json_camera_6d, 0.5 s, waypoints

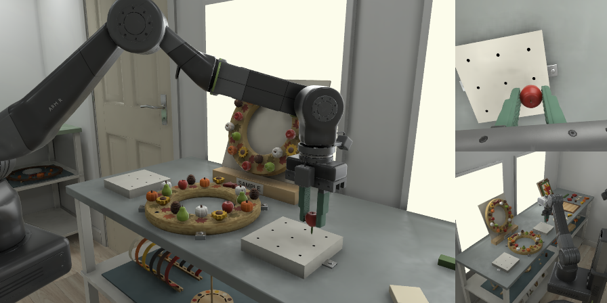R 171 133 705, 1 97 23, 66 17 -73, 28. Base. Camera 384, 0 -97 -23
{"arm": {"position": [0.171, 0.133, 0.705], "rotation": [0.749, -0.158, 0.644, 0.663, 0.171, -0.729], "gripper": 0.028}, "base": [0.000, 0.000, 0.000]}

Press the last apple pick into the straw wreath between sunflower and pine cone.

{"arm": {"position": [0.073, 0.098, 0.745], "rotation": [0.748, -0.156, 0.645, 0.663, 0.173, -0.728], "gripper": 0.018}, "base": [0.000, 0.000, 0.000]}
